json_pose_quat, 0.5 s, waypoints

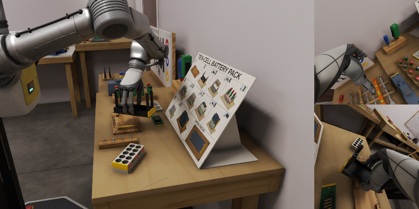R 509 -148 89, 0 -1 -100, -60 -80 0, 54, tips 12 13 134, 26 83 135, 7 84 136, -11 47 60. L 560 369 326, 0 0 -100, -100 0 0, 104, tips 9 10 133, 25 -112 135, 6 -113 135, -11 -113 131. Base. Camera 419 -1038 448, 18 91 -36, 98 -21 -2
{"right": {"position": [0.509, -0.148, 0.089], "rotation": [0.003, 0.948, -0.317, 0.002], "gripper": 0.054, "thumb": [0.012, 0.013, 0.134], "index": [0.026, 0.083, 0.135], "middle": [0.007, 0.084, 0.136], "ring": [-0.011, 0.047, 0.060]}, "left": {"position": [0.560, 0.369, 0.326], "rotation": [0.002, 0.707, -0.707, 0.000], "gripper": 0.104, "thumb": [0.009, 0.010, 0.133], "index": [0.025, -0.112, 0.135], "middle": [0.006, -0.113, 0.135], "ring": [-0.011, -0.113, 0.131]}, "base": [0.000, 0.000, 0.000]}

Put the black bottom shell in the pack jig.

{"right": {"position": [0.494, -0.111, 0.070], "rotation": [0.001, 0.850, -0.527, 0.001], "gripper": 0.039, "thumb": [0.012, 0.026, 0.133], "index": [0.025, 0.077, 0.135], "middle": [0.006, 0.079, 0.134], "ring": [-0.011, 0.046, 0.061]}, "left": {"position": [0.560, 0.368, 0.326], "rotation": [0.001, 0.707, -0.707, 0.000]}}
